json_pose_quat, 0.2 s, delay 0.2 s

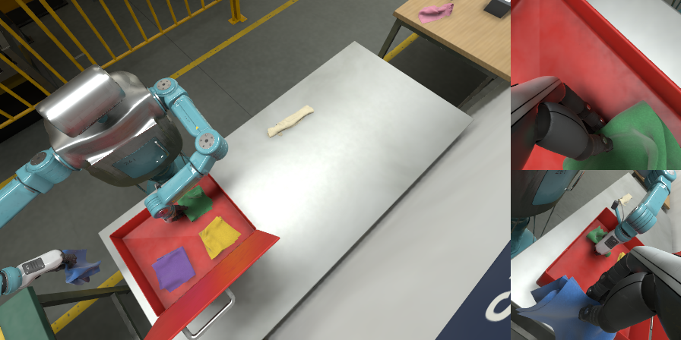R 412 -355 250, 0 -11 -99, -1 99 -11, 0, tips 15 36 125, 22 49 125, 7 51 125. L 416 2 28, -2 61 -79, -3 79 61, 0, tips 15 -36 125, 21 -51 126, 6 -52 125. Base. Camera 824 124 1039, -32 21 -92, 63 77 -4
{"right": {"position": [0.412, -0.355, 0.250], "rotation": [0.000, 0.007, -0.999, 0.053], "gripper": 0.000, "thumb": [0.015, 0.036, 0.125], "index": [0.022, 0.049, 0.125], "middle": [0.007, 0.051, 0.125]}, "left": {"position": [0.416, 0.002, 0.028], "rotation": [0.004, 0.015, -0.946, -0.323], "gripper": 0.000, "thumb": [0.015, -0.036, 0.125], "index": [0.021, -0.051, 0.126], "middle": [0.006, -0.052, 0.125]}, "base": [0.000, 0.000, 0.000]}

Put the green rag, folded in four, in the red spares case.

{"right": {"thumb": [0.019, 0.067, 0.111], "index": [0.018, 0.030, 0.115], "middle": [0.005, 0.041, 0.120]}, "left": {"position": [0.415, -0.002, 0.031], "gripper": 0.035, "thumb": [0.015, -0.021, 0.124], "index": [0.021, -0.072, 0.126], "middle": [0.004, -0.072, 0.126]}}
